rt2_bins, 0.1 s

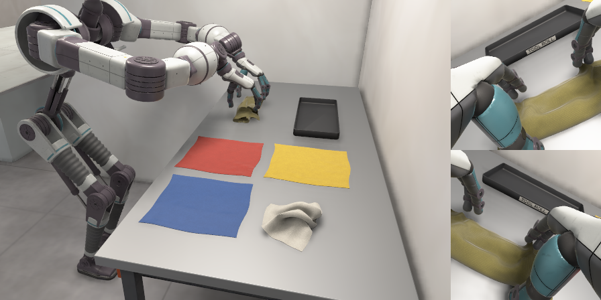R 722 119 912, -1 16 -99, 100 3 -1, 89, tips 21 7 154, 30 119 156, 6 113 154. L 728 272 910, 0 -16 -99, -100 4 0, 95, tips 22 -2 153, 30 -120 155, 6 -116 154. Base. Camera 1013 -1356 1435, -22 87 -44, 97 24 0

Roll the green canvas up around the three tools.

0 128 128 125 128 128 128 63 128 128 128 128 129 128 128 128 128 128 128 125 128 128 128 51 128 128 128 128 126 128 128 128 128 128 128 128
